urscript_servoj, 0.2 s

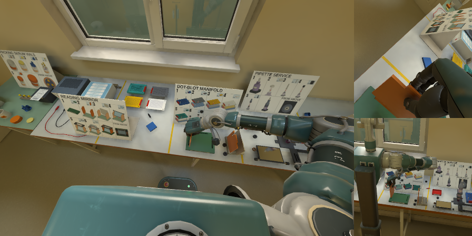R joints 66 51 -105 110 -97 32 137, 387 -61 157, 9 -1 -100, -7 100 -1, 2, tips 15 37 124, 21 54 126, 4 52 124, -13 49 122, -28 50 109. Torso joints 880. Base. Head 4 60. Camera 120 0 804, 50 4 -87, 7 -100 0
servoj([1.1439, 0.8932, -1.8375, 1.9245, -1.6926, 0.5533, 2.3926])
rq_move(251)
set_thumb([0.015, 0.037, 0.124])
set_index([0.021, 0.054, 0.126])
set_middle([0.004, 0.052, 0.124])
set_ring([-0.013, 0.049, 0.122])
set_little([-0.028, 0.050, 0.109])
set_torso([0.880])
set_base([0.000, 0.000, 0.0000])
set_head([0.0706, 1.0463])

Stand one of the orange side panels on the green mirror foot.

servoj([1.1353, 0.8873, -1.8344, 1.9060, -1.6594, 0.5443, 2.3366])
rq_move(255)
set_thumb([0.015, 0.048, 0.120])
set_index([0.020, 0.045, 0.122])
set_middle([0.004, 0.051, 0.123])
set_ring([-0.012, 0.046, 0.120])
